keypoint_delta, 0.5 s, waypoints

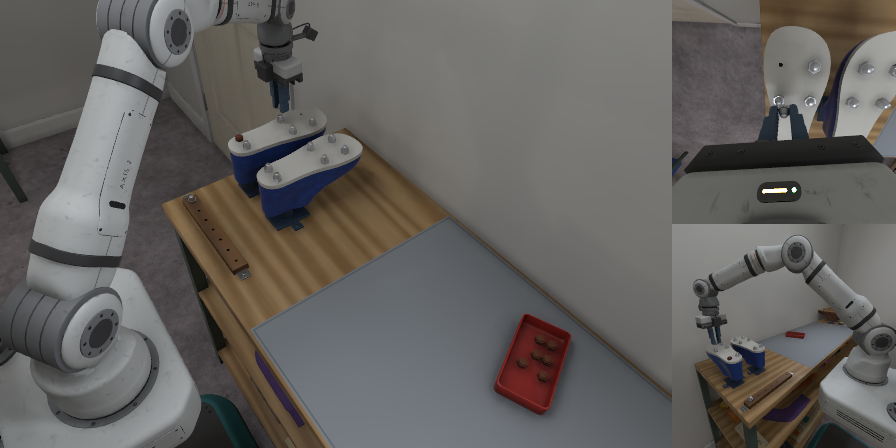R -115 619 955, 0 100 -1, 68 0 -73, 16. Base. Camera 810, 1 73 69, 100 -2 0

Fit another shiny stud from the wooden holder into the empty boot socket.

R543505538507500486491500516 B500500500
